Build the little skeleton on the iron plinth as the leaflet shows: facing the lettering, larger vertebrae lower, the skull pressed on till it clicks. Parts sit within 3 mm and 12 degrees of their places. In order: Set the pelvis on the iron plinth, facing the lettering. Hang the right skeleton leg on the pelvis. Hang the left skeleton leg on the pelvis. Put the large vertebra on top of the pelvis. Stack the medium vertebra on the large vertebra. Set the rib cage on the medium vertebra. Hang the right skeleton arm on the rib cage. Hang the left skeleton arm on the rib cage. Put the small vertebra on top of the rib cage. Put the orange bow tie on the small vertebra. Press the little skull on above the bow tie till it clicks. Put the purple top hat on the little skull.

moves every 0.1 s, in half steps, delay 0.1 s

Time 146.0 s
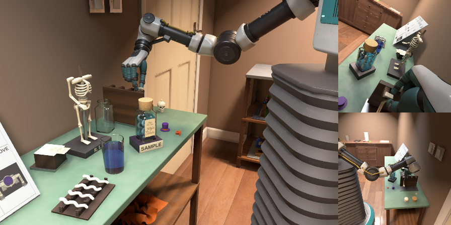C520 R471570504509598481447489416001t515535625i516559625m507544574r490540566l478539559e552533510

Rt500501500i500499500
Rt501505498i501495498m500500499r500500499
R502494498t501508497i501493497m500500497r500500497l501500497
R502478498500502500500
R502462498500504500500t501508498i501493498m500500497r500500497
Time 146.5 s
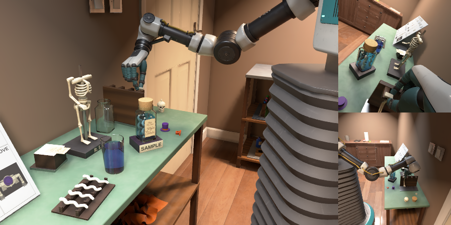C520 R471570504510598481447489416000t515537624i516558625m507544572r490540564l479539557e552533510

R499450504502514500500m500500497r500500497l500500498
R494448509502524500500m500500497l500500498
R488438512504534499500m500500497r500500497l500501498
R484430509507538497500
R482426501507540497500m500500497r500501498l500501498
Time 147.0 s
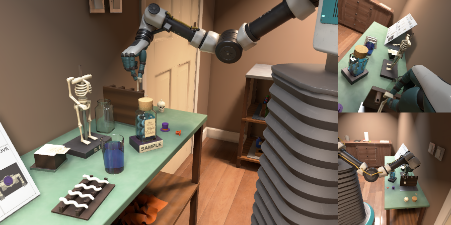C520 R469558506507598482433491426000t515537625i516558625m507544568r490540560l479540554e554532514

R479428490507542497500
R481434479505542497500
R483438471505542497500m500501499r500501499
R484448465505542497500
R481454458504542499500
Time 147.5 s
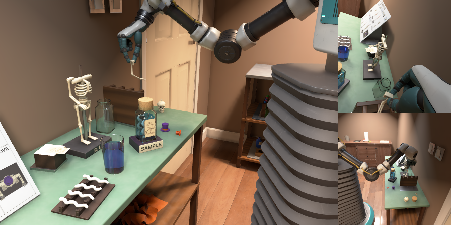C520 R464542503504599484412496453000t515537625i516558625m507545565r490541558l478541553e551533509

R480460452504542499500
R480466448502542500500
R479472446502542500500
R477478445502542502500
R473484445504542503500
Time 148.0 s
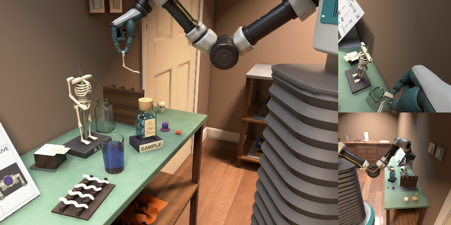C520 R458534491499599486401497487000t515537625i516558625m507545565r490542558l478541552e544536490

R471488444504542503500
R467494444504542503500
R464502447503542505500
R462512449503542505500
R463520455504540503500
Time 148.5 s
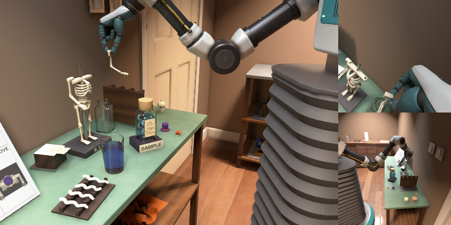C520 R450533479492599489403494522000t515537625i516558625m507545565r490542558l478541552e540535467

R468524460504534503500
R473526467504528503500
R482528475502522502500
R489526482502516500500
R496516489
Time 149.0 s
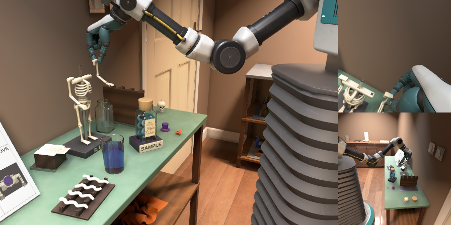C520 R442540471488599493411492546000t515537625i516558625m507545565r490542558l478541552e540533457

R499506494
hold
hold
hold
R498498486500502500500
R494500473500504498500
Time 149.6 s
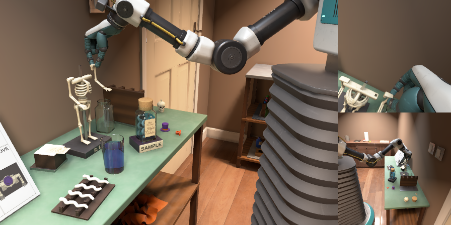C520 R442542470488599494412492548000t515537625i516558625m507545565r490542558l478541552e540532456

R493504472500504498500
R495508481500504498500
hold
hold
hold
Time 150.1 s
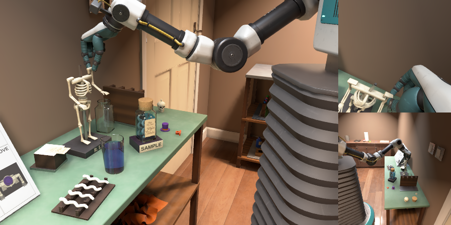C520 R440544466490599495414494550000t515537625i516558625m507545565r490542558l478541552e540531453

R502498500498500502500
R502500500
R502502500
R500502500
R500502500
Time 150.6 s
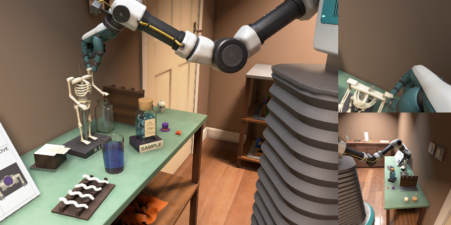C520 R440545466489599493414494550000t515537625i516558625m507545565r490542558l478541552e540531454

R502502500
R502502498
R503502496
R503500496
hold
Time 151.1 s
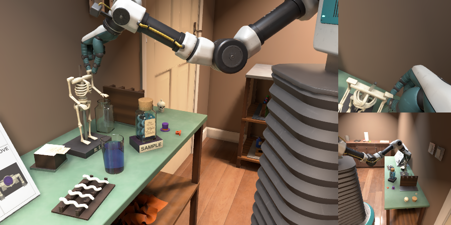C520 R440546466489599494414494550000t515537625i516558625m507545565r490542558l478541552e540532454

hold
hold
R502502498
R502508498
R502506498498500500500
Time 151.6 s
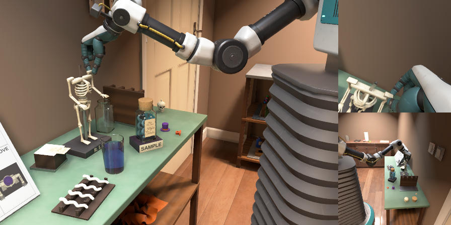C520 R440547466489599493414494550000t515537625i516558625m507545565r490542558l478541552e540532454

R502500498
hold
hold
Rt500504499i500496499
Rt501500500i500499500
Rt500498500i500502500
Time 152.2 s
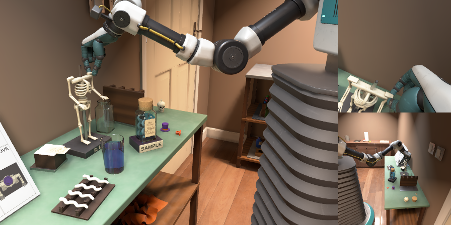C520 R440548466489599493414494550000t515537625i516558626m507545565r490542558l478541552e540532454

Rt500496500i499504500
Rt500496500
Rt500496500i500502500m500500501r500500501l500500501
Rt500498500m500498504r500498503l500500503
Rm500499503r500497504l500499503
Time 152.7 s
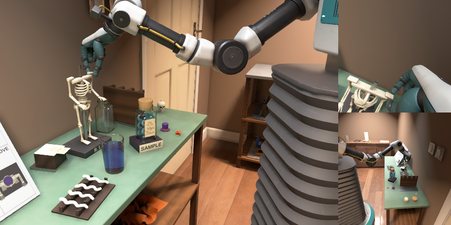C520 R440548466489599493414494550007t515531625i515562626m507545565r490542558l478541553e540532454

R506494503m500498505r500499505l500500503
R509490510l500500502
R513486516m499499504r500501503
R517482521r500500502l500500502
R518480525r500500502l501499503
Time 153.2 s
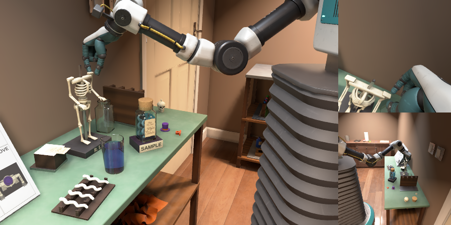C520 R441547468489599492414494550006t515531625i516562626m506542572r490540564l478540557e541534456

R518478527m500501501
R517484521m500501501
R510488510m500501501
Rm500501501
hold
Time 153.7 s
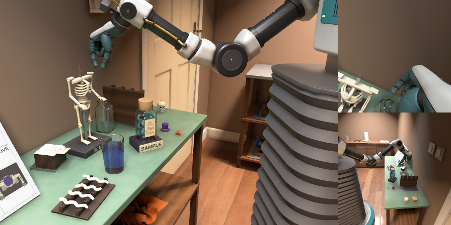C520 R445544473489599492414494550006t515531625i516562626m506543573r490540566l479539560e541535458

hold
R504504515500498500500t500495500i499505500
R506512534500496500500i499506500
R511518557498496498500
R517520570496496497500
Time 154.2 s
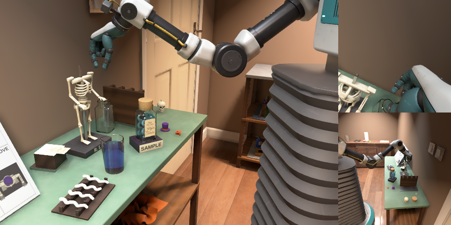C520 R445546477489599492413495549013t515527625i515566626m506544574r490540566l479539560e542536463

R522522583496496499500
R529526594498494500500
R532528599498494500500
R536530601498494498500
R536538599498496498500
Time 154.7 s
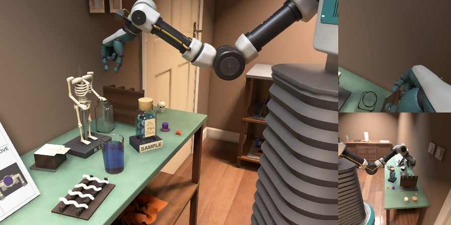C520 R450552497491599490411497546014t515526625i515568626m506544574r490540566l479539560e547541479

R534544599498496498500
R529554592500496498500
R526560588502496498500
R521570583502496498500
R516576576502496498500
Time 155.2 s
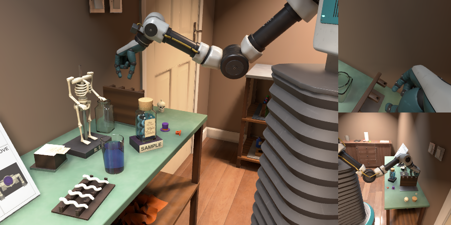C520 R458566522494599489409499542014t515526625i515568626m506544574r490540566l479539560e558543502

R511580569
R506578558502498500500
R501572545502498500500
R499564532502496500500
R496550522
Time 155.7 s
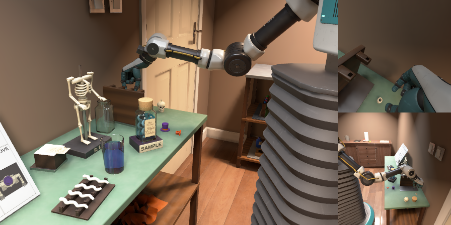C520 R459585538495599490408500539014t515526625i515568626m506544574r490540566l479539560e559542506

R496536511502498500500
R499518504
hold
R502496498
hold
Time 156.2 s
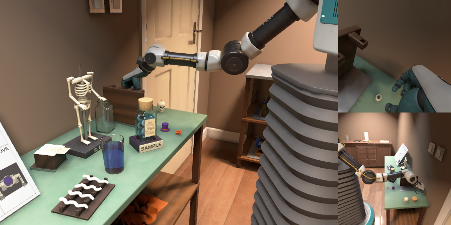C520 R458592540496599490408500538014t515526625i515568626m506544574r490540566l479539560e558541506

hold
R494510485
R490524476
R490538474
R494542485
R497540491
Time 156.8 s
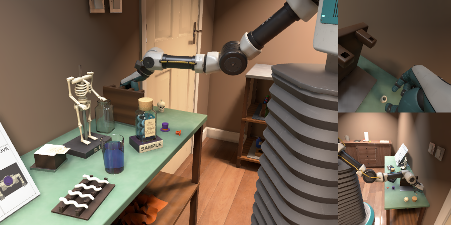C520 R456597537496599490407500538014t515526625i515568626m506544574r490540566l479539560e555541502

R501530496
R503514496
hold
hold
Rt501499500
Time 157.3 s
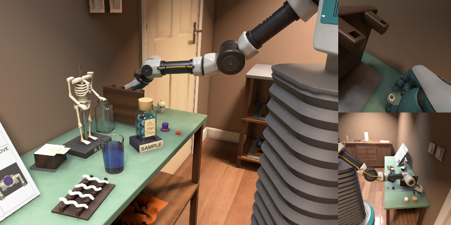C520 R456604536496599490407500538014t515526624i515568626m506544574r490540566l479539560e553540500

R502498498
Rt500507500i500494500
Rt500506500
Ri501494500
Rt501506500i501494500
Ri501494500
Rt500507500i500494500
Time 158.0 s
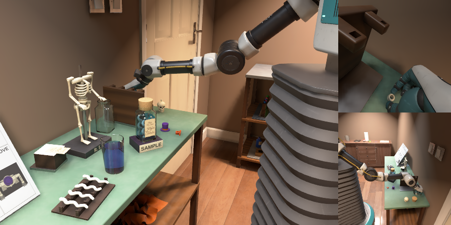C520 R456603536496599490407500538006t515531625i516560626m506544574r490540566l479539560e553540500

R502500498t500505498i500496498
Rt501510497i501492497m500500498r500501498l500500498
Rt501511496i501491496m500500497r500500497
R502500498500500500500t501512497m500500497r500500497l501500497
R502488498i501491497m500500497r500500497
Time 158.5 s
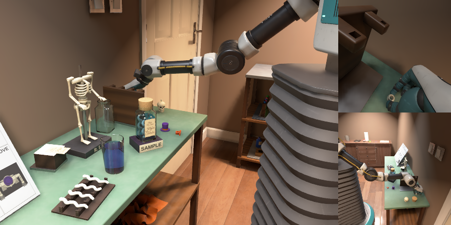C520 R456604536496599490408500538004t515532625i516558625m506544572r490540564l479540558e552540500

R502470498m500500497r500500497l501500498
R503444496m500500497r500500497l500500498
R504422490
R507406481500498498500t501510497i502490497m500500497r500500497l500500498
R509390471500496498500
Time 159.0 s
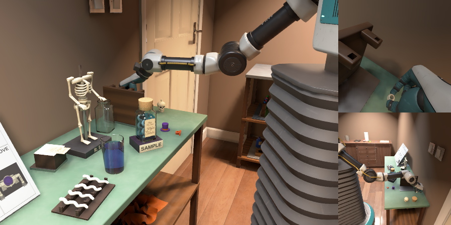C520 R456593535496599490408500538003t515533625i516558626m506544568r491540560l479540555e556542502

R511388459500494498500m500500497r500501498l500501498
R511388449500492500500
R508390439498488500500m500500497r499501499l500501498
R504396428498486498500
R496406418496482497500m500501499r499501499l500501499
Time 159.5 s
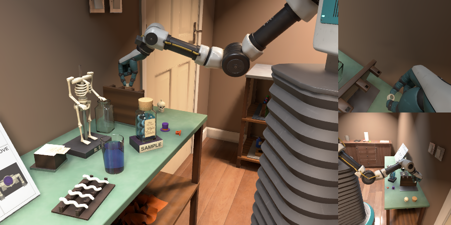C520 R458567524497599490405500532003t515533625i516558626m507544563r490541557l479541552e557542503

R483416408496478497500
R472426402494474499500
R462438398494470499500r500502499
R457444397496466499500
R453448397496466499500
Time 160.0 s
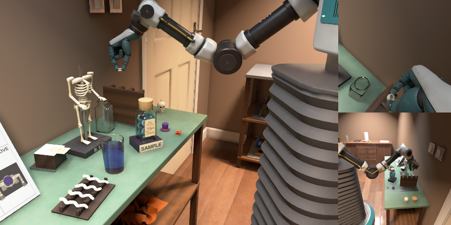C520 R452550502501599487401502512003t515533625i516559626m507545563r490543556l478542551e544536490

R451450396498464502500
R451450394500462502500
R457450397501462504500
R462450400501464504500
R467456405503466505500
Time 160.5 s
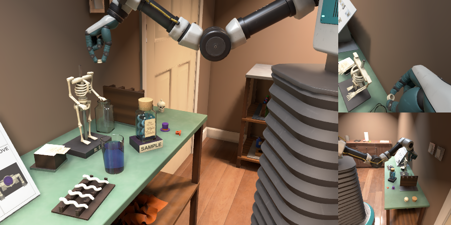C520 R441540479504599487401502484003t515533625i516559626m507545563r490543556l478542551e534525477

R474464414503470505500
R483480430504476503500
R491498448502486502500
R497508467502492502500
R501506484500498502500
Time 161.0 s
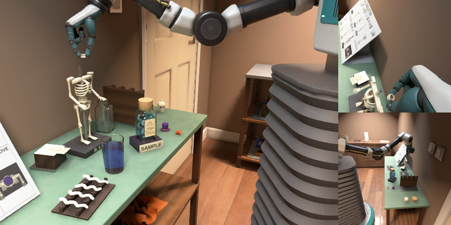C520 R435534460504599490408500462003t515533625i516559626m507545563r490543556l478542551e528514466

hold
hold
R503498484500500502500
R502500474501500504500
R502506474501500504500
